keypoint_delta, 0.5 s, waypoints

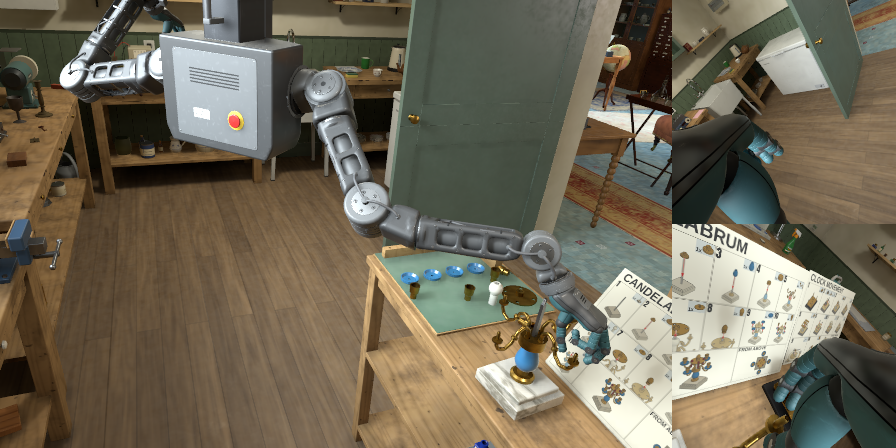R 522 653 771, 1 100 -9, 81 -6 -59, 32, tips 15 23 125, 24 70 125, 7 71 126, -10 40 66. L -542 290 1817, 0 100 0, -45 0 -90, 96, tips 15 12 123, 21 -106 124, 4 -106 125, -13 -107 122. Base. Camera 861, 3 46 89, 100 -6 0

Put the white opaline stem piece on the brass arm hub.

R500480500504500497496500503t500500500i500500500m500500500r500500499 L500500500 B500500500
